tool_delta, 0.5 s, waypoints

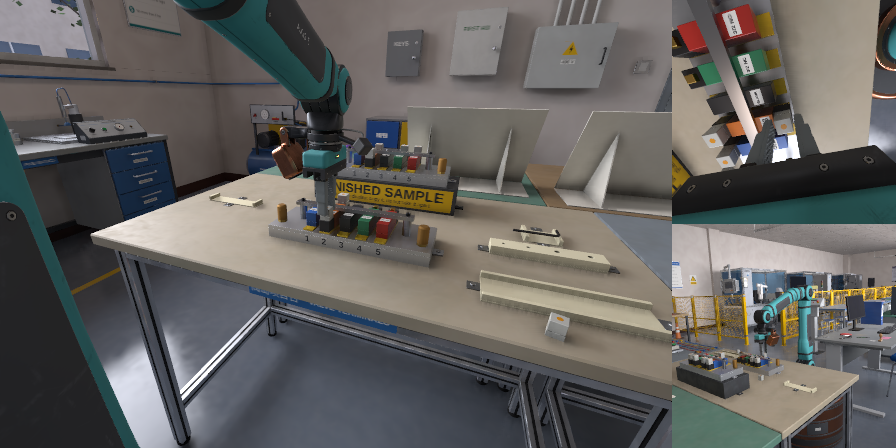R -19 219 606, 0 100 0, -38 0 -92, 28. Base. Camera 1107, 0 39 92, 100 -1 0

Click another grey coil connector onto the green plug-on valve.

R469459461500500492500 B500500500
